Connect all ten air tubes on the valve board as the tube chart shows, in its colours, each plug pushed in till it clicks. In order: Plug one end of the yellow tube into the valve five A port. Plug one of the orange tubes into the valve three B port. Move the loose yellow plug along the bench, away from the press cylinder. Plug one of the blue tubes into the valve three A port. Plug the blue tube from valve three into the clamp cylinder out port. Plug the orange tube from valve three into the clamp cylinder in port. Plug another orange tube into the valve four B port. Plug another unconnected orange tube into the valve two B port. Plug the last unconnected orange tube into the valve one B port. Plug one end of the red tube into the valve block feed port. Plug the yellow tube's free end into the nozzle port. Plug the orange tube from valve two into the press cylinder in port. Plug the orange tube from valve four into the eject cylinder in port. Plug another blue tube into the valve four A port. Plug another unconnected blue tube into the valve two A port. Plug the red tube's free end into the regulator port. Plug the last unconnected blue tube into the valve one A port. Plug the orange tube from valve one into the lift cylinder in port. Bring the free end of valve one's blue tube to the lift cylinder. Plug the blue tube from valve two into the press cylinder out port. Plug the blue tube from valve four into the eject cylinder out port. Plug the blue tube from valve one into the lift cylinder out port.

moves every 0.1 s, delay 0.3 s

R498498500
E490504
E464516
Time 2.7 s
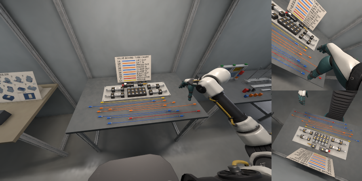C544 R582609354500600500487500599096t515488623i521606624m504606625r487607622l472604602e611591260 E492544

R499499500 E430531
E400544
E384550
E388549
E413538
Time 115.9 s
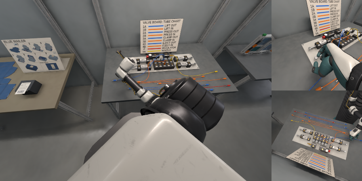C560 R482641392461584538570500572010t517529606i517565608m506544574r490540566l479539560e527625293 E455560

R509498504500499499500t499490501i499511500
R519497509499498498500t498484508i498521511
R531496516498493495500t498480515i497524517
R537495519497489492500t501482515i499516514
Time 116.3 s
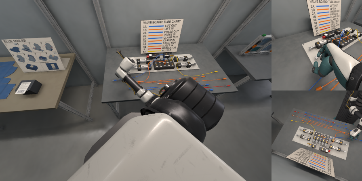C560 R483641393461584538570500572011t517529606i517565608m506544574r490540566l479539560e529624293 E455560

R539495521497486489500t501489510
R538495520496485488500
R535496519496485488500t500499501
R533495518496485488500t500499500
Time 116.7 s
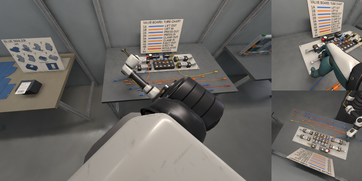C560 R495640399464588531562497578047t516505622i515592625m506544574r490540566l479539560e545618302 E455560

R532496517496485488500t498498500
R532496516496485488500
R532497516496485488500
R532497516496485488500
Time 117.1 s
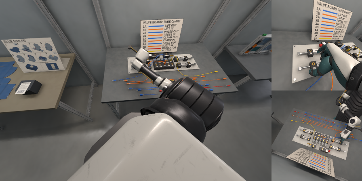C560 R509640406474594520544493590050t517503624i515591625m506544574r490540566l479539560e559608310 E455560

R532498516496485488500
R533499515496485488500
R535501515496484488500
R536506512496485488500
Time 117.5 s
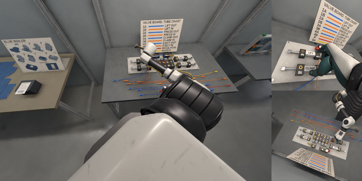C560 R522639412486599510524493597051t515501625i515591625m506544574r490540566l479539560e568597315 E455560

R532515508496486489500
R525524504497488491500
R513527501498491494500
R504523499499495496500
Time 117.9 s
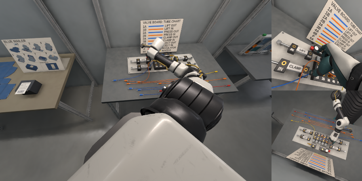C560 R536641417501600503502497600051t515501625i515591625m506544574r490540566l479539560e571591318 E455560

R499513498
hold
hold
R500498499
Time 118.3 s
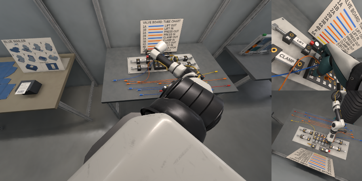C560 R541651418508600500492501600051t515501625i515591625m506544574r490540566l479539560e567595317 E455560

hold
R499503499
R499511499501500499500
R499518498501500497500
R499521497500500495500
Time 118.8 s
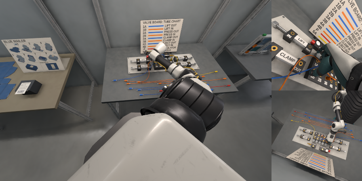C560 R541652418509600500492500600051t515501625i515591625m506544574r490540566l479539560e567596317 E455560

R498516494500500495500
R499509488501500495500
R500502480501500494500
R502499471501500493500
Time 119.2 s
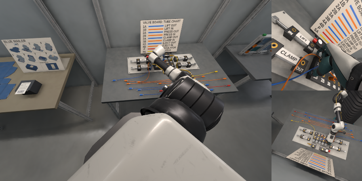C560 R541659417513599501491500600051t515501625i515591625m506544574r490540566l479539560e561601316 E455560

R502498466501500492500
R502499462501500491500
R501499461500500490500
R500500460500500490500
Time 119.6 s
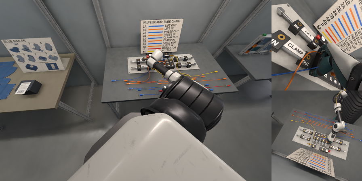C560 R542661409521598502492500600051t515501625i515591625m506544574r490540566l479539560e568602309 E455560

R501500463500500489500
R501502466498500488500
R505504470496500487500
R510508473495500486500
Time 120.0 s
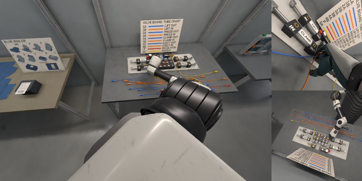C560 R543661395533594503491500600051t515501625i515591625m506544574r490540566l479539560e575602302 E455560

R517510476495499486500
R522510477496499486500
R525507477496499487500
R526504478495499489500
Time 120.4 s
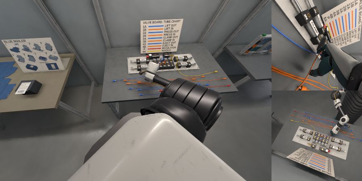C560 R546663384549587499492505600051t515501625i515591625m506544574r490540566l479539560e574606296 E455560

R523500481496499491500
R518498486498499493500
R510493492501500495500
R502485501505500495500
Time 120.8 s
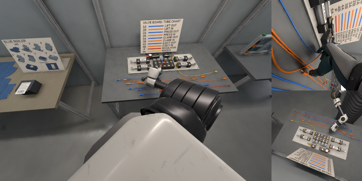C560 R557666375562578495491513599051t515501625i515592625m506544574r490540566l479539560e579604292 E455560

R494476505507500496500
R488470506508500497500
R479466503507500498500
R468466499506500499500
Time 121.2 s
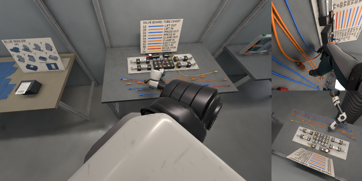C560 R560662373568574498492510599051t515501625i515592625m506544574r490540566l479539560e581602292 E455560

R468473497504500500500
R480485497
R493495499501500499500
hold
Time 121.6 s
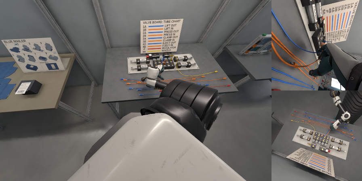C560 R552650374569572505492501600051t515501625i515591625m506544574r490540566l479539560e577606292 E455560

hold
hold
hold
R484498501500500502500t500502499i499496496
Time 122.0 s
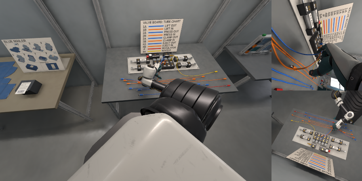C560 R549648374569572506492500600051t515501625i515591625m506544574r490540566l479539560e575608291 E455560

R469498502500500504500t501507495i501487483
R452498503499499509500t501511487i501488483
R444498503498499514500t501511484i502491488
R440497504498499518500t500510487i501491497
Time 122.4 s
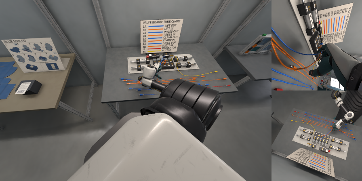C560 R546648374568573506492500600048t515503624i515588623m506544574r490540566l479539560e569612291 E455560

R441498503498499520500t501511493i501489499
R443500502498499521500t501510498i501492500
R444501501497499522500t501511499i500495500
R447502500497499522500t500500499i500498499
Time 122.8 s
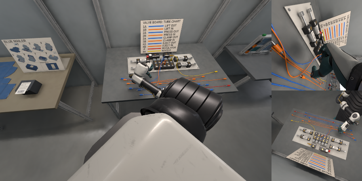C560 R525648376553585505491500600026t516517608i517572608m506544574r490540566l479539560e552621291 E455560

R448504499498499522500t500503497i501492496m500500497r500500498l500500498
R449506498498499522500t500499500i500498500m500499500r500500501l500501500
R448507497498499522500t501502501m500500501r500500501l500501500
R448509497498499522500t500501501i499501501r500500501l500500501
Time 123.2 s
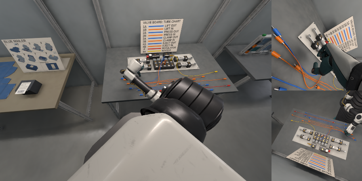C560 R503650376527596502489501599014t517526606i517566607m506544574r490540566l479539560e540624291 E455560

R447511496498499522500t500508498i501493497m500500498r500500498l500500499
R445513494497499521500t500502500i500501500m499500500r500500499l500499500
R443514494498499521500m500500501r500500501
R447516494498499518500r500500501
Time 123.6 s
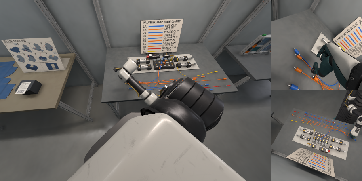C560 R482653375498600499488500599010t517528606i518563607m506544574r490540566l479539560e531626289 E455560

R454517495499500515500
R469519496499500510500
R484519497500500506500
R495513498
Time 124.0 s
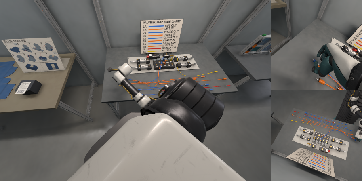C560 R460659374473596496486501599009t517530606i518565607m506544575r490540566l478539560e520627285 E455560

hold
hold
hold
R509499502
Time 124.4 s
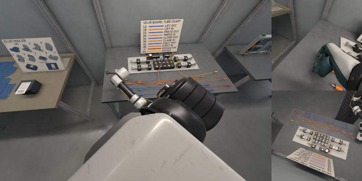C560 R453666373466594495486500599009t517530606i518565607m506544575r490540566l478539560e518627284 E455560

R519499505500501500500
R531499508500505500500
R534498508500507500500
R531498507500506500500
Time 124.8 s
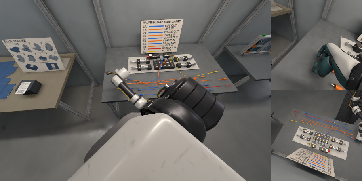C560 R457666374466594496487500599009t517530606i518565607m506544575r490540566l478539560e522627285 E455560

R523498505
R513498503
hold
hold
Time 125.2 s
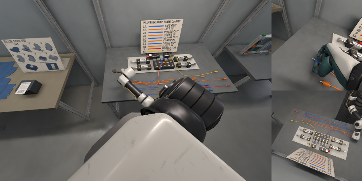C560 R468666377465594498494500600009t517530606i518565607m506544575r490540566l478539560e531626287 E455560

hold
R496501500500505499500
R493504500500509499500
R490507500500513500500
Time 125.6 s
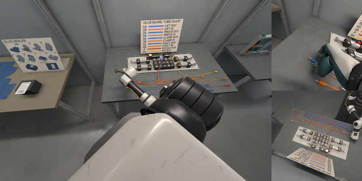C560 R469666377465594498494500600009t517530606i518565607m506544575r490540566l478539560e533626287 E455560

R490509500500514500500
R492510500500511500500
R495510499500506500500
R498509499
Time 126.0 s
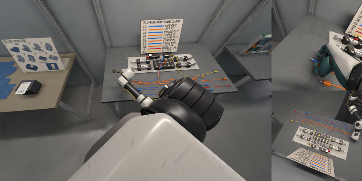C560 R466669378466594503509500600009t517530606i518565607m506544575r490540566l478539560e525627285 E455560

R500506499
R500503499
R500501499
hold
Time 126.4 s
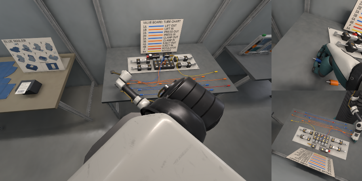C560 R465672378466594504514500599009t517530606i518565607m506544575r490540566l478539560e523627284 E455560

hold
Rt500505500i500496500
hold
R500499499i500495500
Rt500497500i501495500
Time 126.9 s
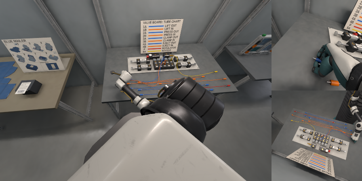C560 R465673378466594505514500599008t517530606i518564607m506544574r490540566l478539560e523627284 E455560

Ri501495500
Rt500498500i500500499
Rt500503499i500499499m500500499r500500499l501501499
Rt500506498i500497498m500500497r500500497l501500497
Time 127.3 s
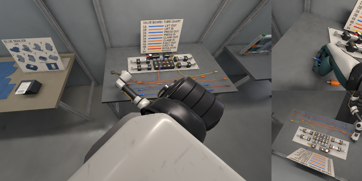C560 R465673378466594505514500599005t517531606i519558608m506543574r490540566l478539560e523627284 E455560

Rt501507497i501495498l501500497
Ri501495498m500500497r500500497l501500497
Rt501506498i501495498m500500497r500500497l501501497
Rt500503499i500496499m500500497r500500497
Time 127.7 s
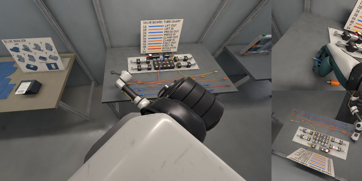C560 R465673378466594504514500599002t518533606i519558607m506544572r490540564l479539557e523627284 E455560

R498498499m500500497r500500497l500500498
R496498500m500500497r500500497l500500498
R492498501i501496498m500500497
R488498502
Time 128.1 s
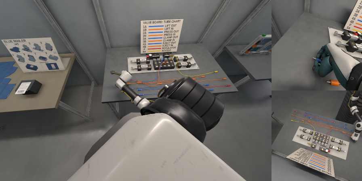C560 R465673378466594505514500599002t518534606i518558607m506544568r490540560l479540554e523627284 E455560

R487499502m500501497r500501499l500501499
R488499502
R492500501
Rr499501499l500501499
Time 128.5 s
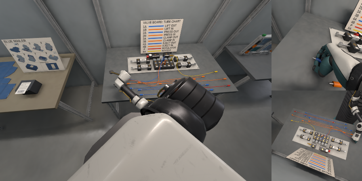C560 R462673379466594504514501599002t518534606i519558608m507544565r490540558l479540552e519627285 E455560

hold
Rt500503499i501495498r500501499
Rt500504498r500502499
Rt500503499i500496498r500501499
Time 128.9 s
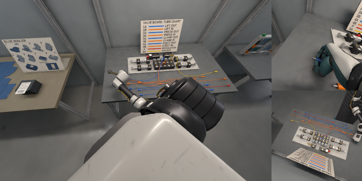C560 R460673380466594505514500599002t518534606i519558607m507545563r490541557l478541551e517626285 E455560

Rt500501499i500499499r499500500
Rt500499500i500501500r500499501
Rt500496501i500503500
Rt500495501i500504500
Rt500496501
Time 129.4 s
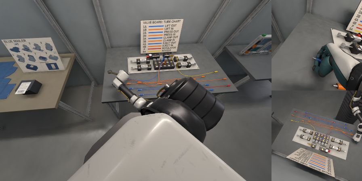C560 R460673379466594505514500599002t518534606i518558607m507545563r490542556l478541551e517626285 E455560

Rt500497500
hold
R500498500
R504498499
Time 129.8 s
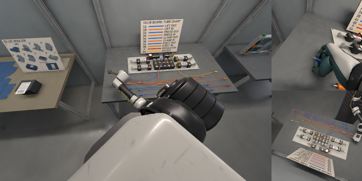C560 R460673379466594504514501599009t518529606i519562607m507545563r490541557l478541551e517626285 E455560

R508498498t500499500
R510499498t500501500i499501500m500499504r500499502l500500502
R509499498i499502500m500500506r500500504l500499503
Rm500500506r500499503
Rm500500504
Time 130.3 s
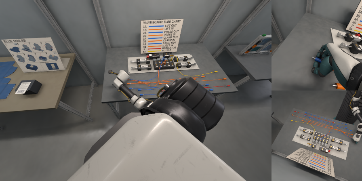C560 R462673379466594504514501599010t518528606i519563607m507545563r490541557l478541551e520627285 E455560

Rm500499502r500500502l500500502
Rr500500502
Rt499500500
R500499499t499505500i500496500m500500504r500500504l501499504
